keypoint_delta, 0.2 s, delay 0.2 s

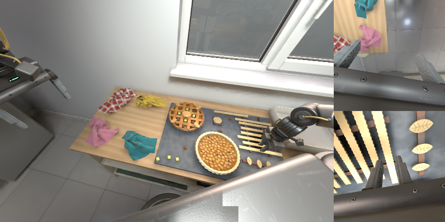R 524 656 292, 0 100 0, -22 0 -97, 26. L -337 262 229, 0 100 1, -49 0 -87, 110. Base. Head -16 50. Camera 731, 0 77 64, 100 0 0

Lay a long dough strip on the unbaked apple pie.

R517534498 L500500500 B500500500 E500499
